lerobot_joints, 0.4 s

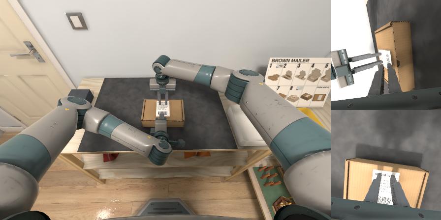R joints 73 9 -87 68 73 -83 62, 686 1 82, 3 0 -100, -3 -100 0, 25. L joints 63 15 -115 120 -8 -106 21, 560 8 109, 90 -2 -44, -44 1 -90, 10. Torso joints 801. Base. Head -1 52. Camera 130 -2 718, 62 -1 -79, -2 -100 0
{"right_j1.pos": 72.8, "right_j2.pos": 8.6, "right_j3.pos": -87.3, "right_j4.pos": 67.8, "right_j5.pos": 72.5, "right_j6.pos": -82.7, "right_j7.pos": 61.5, "right_grip.pos": 20, "left_j1.pos": 63.2, "left_j2.pos": 14.5, "left_j3.pos": -115.2, "left_j4.pos": 119.7, "left_j5.pos": -7.9, "left_j6.pos": -105.7, "left_j7.pos": 21.5, "left_grip.pos": 8, "t1.pos": 801.3, "forward.pos": 0.0, "left.pos": 0.0, "turn_left.pos": 0.0, "pan.pos": -1.1, "tilt.pos": 51.7}

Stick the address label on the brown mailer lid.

{"right_j1.pos": 72.5, "right_j2.pos": 10.8, "right_j3.pos": -87.4, "right_j4.pos": 75.2, "right_j5.pos": 71.9, "right_j6.pos": -84.3, "right_j7.pos": 66.5, "right_grip.pos": 20, "left_j1.pos": 65.5, "left_j2.pos": 24.6, "left_j3.pos": -115.7, "left_j4.pos": 136.0, "left_j5.pos": -5.0, "left_j6.pos": -109.9, "left_j7.pos": 20.7, "left_grip.pos": 8, "t1.pos": 800.9, "forward.pos": 0.0, "left.pos": 0.0, "turn_left.pos": 0.0, "pan.pos": -1.2, "tilt.pos": 51.6}
